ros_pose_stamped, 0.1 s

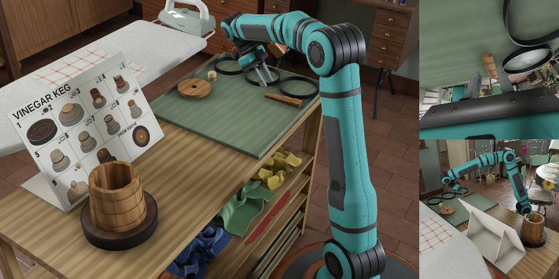R 602 -347 65, -61 -4 -79, 6 -100 0, 35. Camera -172 965 938, 49 -63 -60, -79 -62 0
pose: {position: {x: 0.6021, y: -0.3474, z: 0.0654}, orientation: {x: 0.945, y: 0.031, z: -0.324, w: 0.009}}
gripper: {position: 0.0352}

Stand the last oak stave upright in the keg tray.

pose: {position: {x: 0.5988, y: -0.3478, z: 0.0580}, orientation: {x: 0.945, y: 0.031, z: -0.324, w: 0.009}}
